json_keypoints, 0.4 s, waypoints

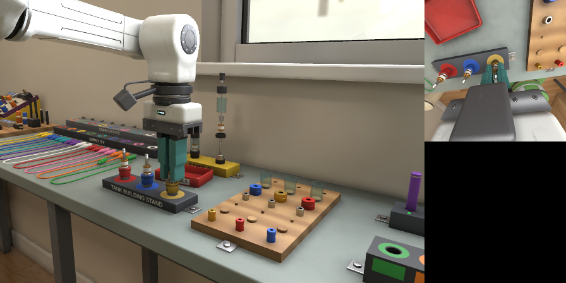R 657 333 60, 0 0 -100, 7 -100 0, 13. Base. Camera 277 -80 246, 74 63 -23, 65 -76 2
{"arm": {"points": [657.0, 333.2, 179.9, 655.3, 349.9, 60.0, 657.7, 316.9, 59.9]}, "base": [0.0, 0.0, 0.000]}

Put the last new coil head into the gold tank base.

{"arm": {"points": [656.9, 333.2, 178.8, 654.8, 356.4, 58.8, 658.1, 310.4, 58.8]}, "base": [0.1, -0.2, 0.000]}
